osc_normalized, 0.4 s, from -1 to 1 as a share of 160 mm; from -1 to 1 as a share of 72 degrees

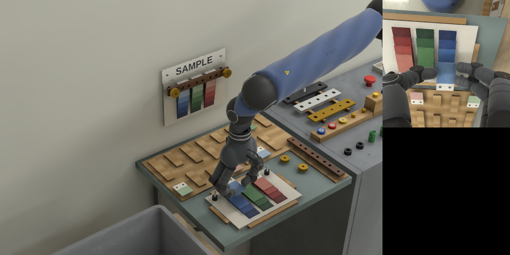R 609 24 55, 1 0 -100, 12 99 0, 32, tips 0 -28 159, 15 26 160, -15 26 160. Base. Camera -318 1038 1225, 61 -55 -57, -67 -74 0

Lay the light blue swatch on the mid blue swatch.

[-0.003, 0.005, -0.033, 0.000, 0.004, 0.000, 0.77, 0.000, 0.000, 0.000, 0.000, 0.000, 0.000, 0.000, 0.000, 0.000, 0.000, 0.000, 0.000]
